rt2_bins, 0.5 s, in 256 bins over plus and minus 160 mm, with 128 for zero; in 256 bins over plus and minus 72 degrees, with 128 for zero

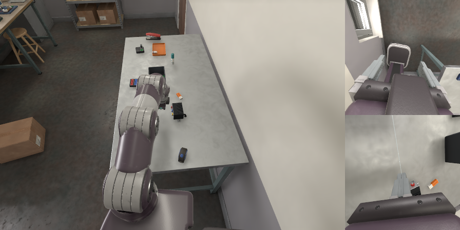R 67 -762 898, 12 -31 -94, 7 -95 32, 0. L 413 -12 1014, 0 0 -100, 0 -100 0, 94. Camera -54 -79 1714, 4 -61 -79, -100 -7 0

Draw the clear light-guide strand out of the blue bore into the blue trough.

0 160 174 140 139 126 95 255 128 128 128 128 128 128 0
